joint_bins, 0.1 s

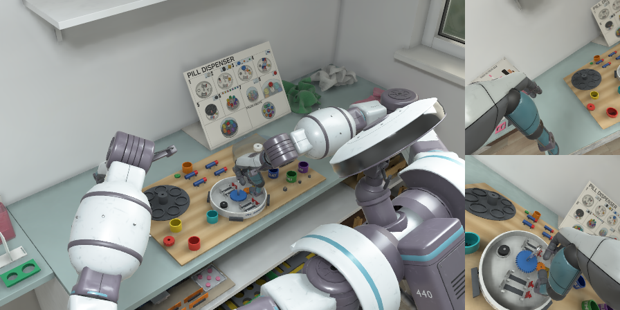R joints 120 46 -90 128 45 -88 87, 678 -90 35, 4 -2 -100, 100 -8 4, 14, tips 24 34 133, 26 82 135, 9 54 93. L joints 125 81 -59 125 82 -88 43, 613 383 288, 0 0 -100, -100 0 0, 119, tips 22 14 152, 30 -130 154, 6 -130 154. Torso joints 275. Base. Camera -297 808 1147, 61 -52 -59, -65 -76 0

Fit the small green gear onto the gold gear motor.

133 128 129 127 135 127 127 29 128 128 128 128 128 128 128 128 128 128 128 128 128 128 128 128 255 128 128 128 128 128 128 128 128 128 128 128 128 128
